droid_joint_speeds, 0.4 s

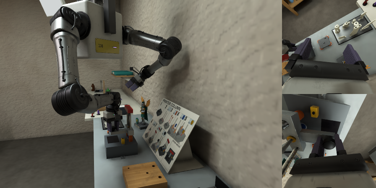R joints 29 26 -104 117 22 -85 -51, 144 -55 137, 0 0 -100, -46 -89 0, 32. L joints 78 -14 144 140 -90 -59 65, 57 277 322, -65 -40 -64, -20 91 -37, 94. Torso joints 701. Camera 725 -807 505, -46 87 -18, 88 47 0

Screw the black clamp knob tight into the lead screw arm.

[-0.54, 0.05, 0.62, -0.01, -0.23, -0.17, 1.54, 0.71, 0.00, 0.00, 0.00, 0.00, 0.00, 0.00, 0.00, 0.00, 0.001]
